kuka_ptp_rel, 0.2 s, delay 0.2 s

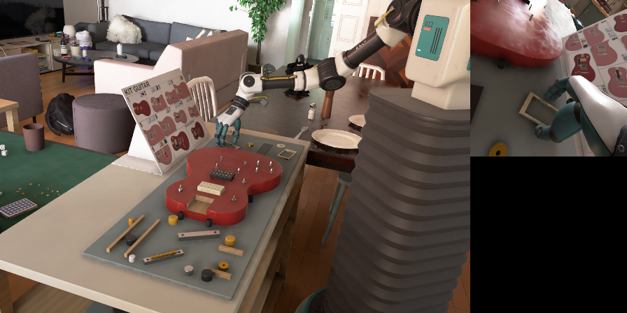R joints 13 42 63 72 -58 -56, 436 -504 30, 0 0 -100, 89 46 0, 57, tips 15 11 124, 24 82 125, 6 82 125, -10 40 66, -22 40 59. Torso joints 444. Base. Camera 935 874 604, -33 -86 -40, -94 32 9

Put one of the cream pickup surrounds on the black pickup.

GRIP(49.9)
SET_thumb({thumb_x -0.1, thumb_y 5.3, thumb_z 0.0})
SET_index({index_x 0.1, index_y -5.6, index_z 0.0})
SET_middle({middle_x 0.0, middle_y -5.5, middle_z 0.0})
